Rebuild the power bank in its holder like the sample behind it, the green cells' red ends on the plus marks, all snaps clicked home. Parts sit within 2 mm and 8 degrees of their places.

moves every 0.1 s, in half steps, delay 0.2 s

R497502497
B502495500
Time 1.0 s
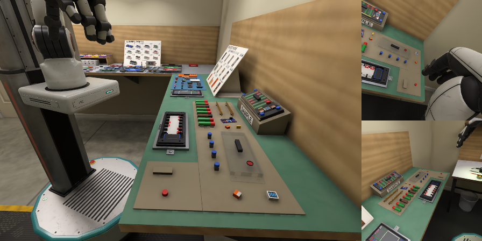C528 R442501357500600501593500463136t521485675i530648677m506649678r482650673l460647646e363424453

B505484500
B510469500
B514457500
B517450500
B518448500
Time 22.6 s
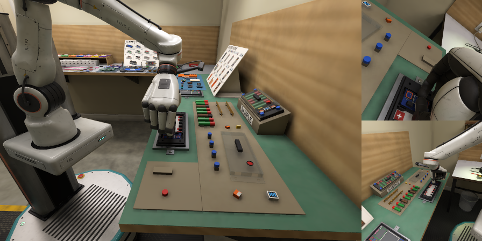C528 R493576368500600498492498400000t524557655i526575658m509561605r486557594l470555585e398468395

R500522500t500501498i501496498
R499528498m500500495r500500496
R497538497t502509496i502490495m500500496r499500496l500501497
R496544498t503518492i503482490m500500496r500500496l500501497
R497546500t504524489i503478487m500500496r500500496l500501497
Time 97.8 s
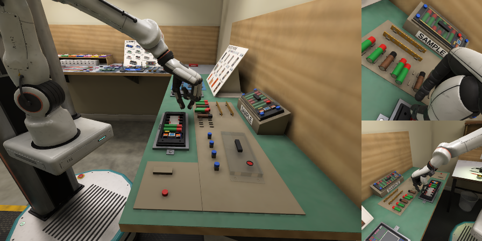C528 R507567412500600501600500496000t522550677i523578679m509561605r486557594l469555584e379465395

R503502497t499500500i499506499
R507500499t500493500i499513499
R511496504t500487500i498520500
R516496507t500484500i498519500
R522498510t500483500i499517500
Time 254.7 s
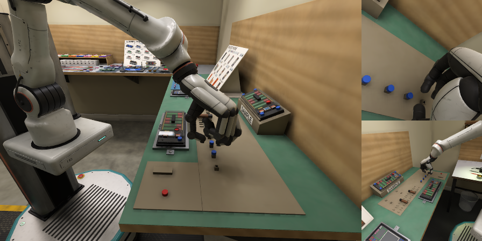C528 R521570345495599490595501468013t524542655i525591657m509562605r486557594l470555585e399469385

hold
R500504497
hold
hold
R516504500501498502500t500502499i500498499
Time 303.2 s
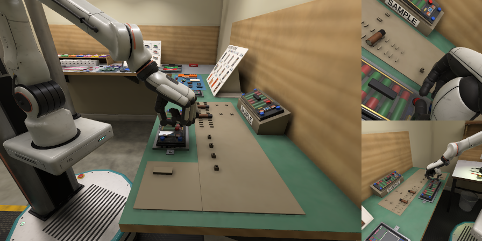C528 R498570370499600501600501497000t525552654i526580657m509562605r486557594l469555585e376465393

Rt500503500
Rt500504500i500495500
Rt500504500i500497500
R500510497t500504500
R500520497t500503498i501496497m500500499r500500499l501500499
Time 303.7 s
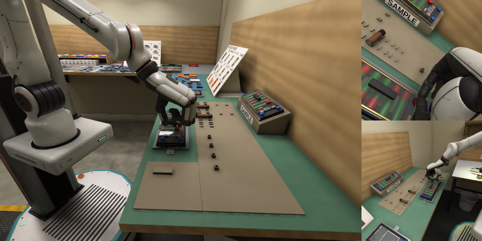C528 R498570370499600501600501497000t524557655i526575657m509562605r486557594l469555585e376465393

R499526498t500502499i501496498m500500496r500500496l501501497
R497528497t501506497i501492497m500500496l501501496
R496536498t502515493i503484492m500500495r500500496l501501496
R494542499t504524487i505477486m500500495r500500496l500501496
R493544498500502503500t504524487r500500496
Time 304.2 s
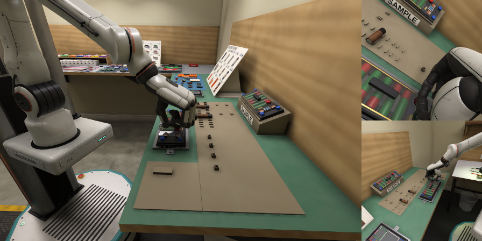C528 R498573370501600501600499497000t524557653i527573655m509562601r486557590l470556581e377465392

Rm500500496r500501496l500501497
R494536499m500500496r500501496l501501497
R497526500m500500496r500501496l501501497
R497516500m500500496r499501496l500501497
R499508498m500501496l500501497
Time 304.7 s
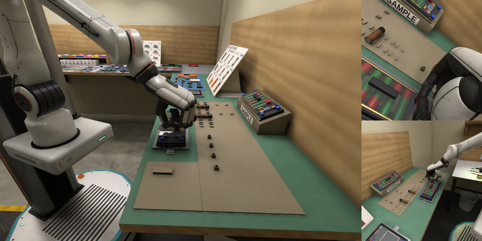C528 R498573370500600501600500496000t524558652i527572654m509562594r486558584l470558576e377465392

R499504498r499502498
Rm500502498r500502498l500501499
Rm500501499
Rr500502499
hold
R499486496t504519489i504484489m500499501r499500501l501499501
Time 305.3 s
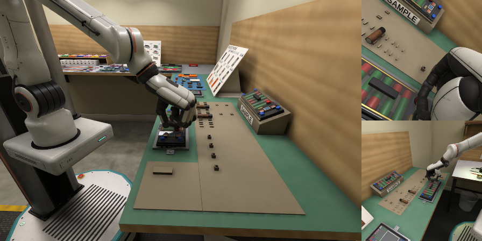C528 R498572370499600501600501496000t524558654i527572655m509564589r486560580l469560572e376465392

R499454493496500501500t501501498i500501497m500497505r499500504l502497504
R495434481484498500500t500483500i498520501m500500509r500497510l501498507
R489440468473498502500t500478502i497522502m500499509r500497512l501497509
R486458465470500502500i497520503
R490468469473500502500m499499507r500499504l501498504
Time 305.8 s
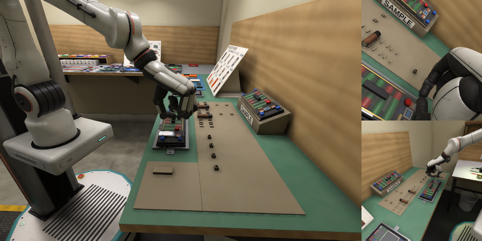C528 R497562367500600493600500497001t524550653i526583655m509563596r486559587l470557578e372465394

R495484478483500501500t500497500m499500506r500500502l500500502
Rl500500502
hold
R500504497498500501500
hold
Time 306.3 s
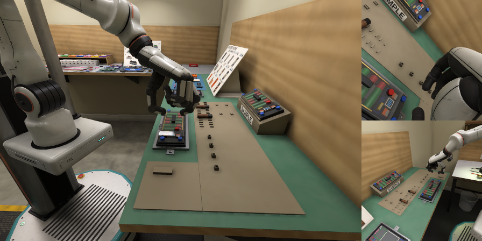C528 R495556361499597477600500497023t524535655i524597657m508562605r486557594l469555585e366465395

hold
R502500496t500501500
R503482485t499495502i499505502
R506462469t495491511i498509510
R507444458t496491510
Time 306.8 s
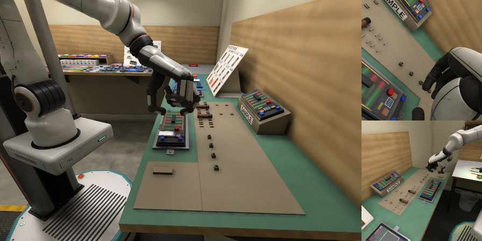C528 R495554360499597476600501497024t524535655i523598657m508562605r486557594l469555585e366465395

R508438454i499505507
R508446460t500499502
R506460469
R503482485
Rt501499500
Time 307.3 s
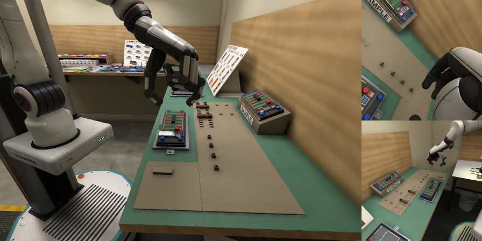C528 R496539350499597477600501497037t520526666i521607668m508562605r486557594l469555585e368465395

hold
hold
Ri500500499
hold
hold
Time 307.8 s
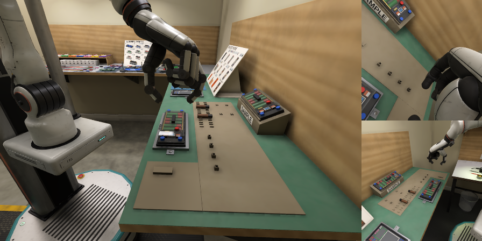C528 R497538350499597476600501497038t522525666i521607667m508562605r486557594l469555585e368465395

hold
hold
hold
hold
hold
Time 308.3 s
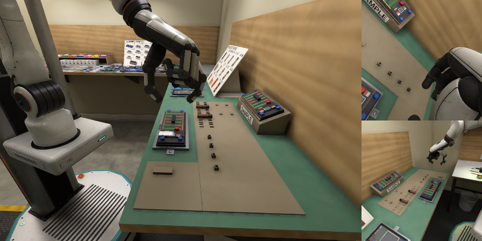C528 R497538350499597476600501497038t522525666i522607667m508562605r486557594l469555585e368465395

done
